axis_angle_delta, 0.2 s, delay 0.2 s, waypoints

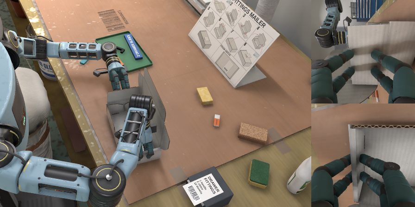R 484 -119 48, 1 -18 -98, -6 98 -18, 3, tips 19 -19 130, 19 0 128, -19 -1 128, -19 -20 130. L 471 140 108, 5 -100 -7, 0 7 -100, 28, tips 18 21 131, 19 -24 131, -19 -24 131, -19 23 131. Base. Camera 270 -739 1061, 24 62 -75, 96 -28 8

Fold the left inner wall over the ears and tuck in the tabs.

right position: 0.1 -0.2 -0.6; rotation: -0.36 0.80 0.48 0.3; gripper: 0.0; thumb: 0.0 2.5 -1.1; index: 0.0 -2.9 -2.3; middle: 0.0 -2.8 -2.2; ring: 0.0 4.0 -2.6
left position: 0.1 -0.5 -2.5; rotation: 0.86 0.33 0.40 0.6; gripper: 3.9; thumb: 0.0 0.8 0.0; index: 0.0 -0.5 0.0; middle: 0.0 -0.5 0.0; ring: 0.0 0.5 0.0
base: 0.0 0.0 0.0
